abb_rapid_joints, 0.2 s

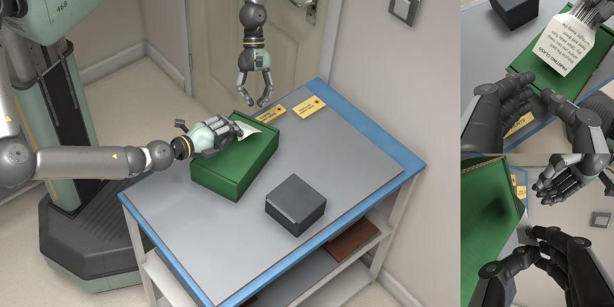R joints 63 40 -107 97 12 7 56, 553 49 965, 35 90 -27, 0 28 96, 0, tips 0 -6 143, 23 2 145, 0 7 147, -23 0 144. L joints 40 62 -56 110 -49 -11 154, 535 197 938, 36 -50 -79, -82 -58 0, 8, tips 0 14 145, 23 -12 146, 0 -12 147, -23 -12 147. Torso joints 827. Base. Camera 1091 -815 2137, -33 53 -78, 85 53 0
T_ROB_R: MoveAbsJ [62.8,40.1,-106.9,97.5,12.1,7.0,56.1], vmax, fine, tool0;
T_ROB_R: g_MoveTo 0.0;
T_ROB_R: Set_thumb [0.0,-6.1,143.2];
T_ROB_R: Set_index [23.0,2.2,145.2];
T_ROB_R: Set_middle [0.0,6.8,146.7];
T_ROB_R: Set_ring [-23.0,0.5,144.1];
T_ROB_L: MoveAbsJ [40.1,61.9,-56.1,110.2,-48.6,-10.8,154.0], vmax, fine, tool0;
T_ROB_L: g_MoveTo 8.1;
T_ROB_L: Set_thumb [0.0,13.7,144.9];
T_ROB_L: Set_index [23.0,-11.8,146.3];
T_ROB_L: Set_middle [0.0,-12.2,146.9];
T_ROB_L: Set_ring [-23.0,-12.0,146.6];
Set_torso [826.6];
Set_base [0.0,0.0,0.0];

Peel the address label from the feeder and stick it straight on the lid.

T_ROB_R: MoveAbsJ [63.4,39.6,-107.9,98.0,10.0,4.9,54.7], vmax, fine, tool0;
T_ROB_R: g_MoveTo 0.4;
T_ROB_R: Set_thumb [0.0,1.8,139.3];
T_ROB_R: Set_index [23.0,1.4,145.3];
T_ROB_R: Set_middle [0.0,-5.7,141.7];
T_ROB_R: Set_ring [-23.0,-0.3,143.8];
T_ROB_L: Set_thumb [0.0,13.3,145.5];
T_ROB_L: Set_index [23.0,-11.0,146.4];
T_ROB_L: Set_middle [0.0,-12.1,146.1];
T_ROB_L: Set_ring [-23.0,-11.9,146.1];
Set_base [0.1,0.0,0.0];
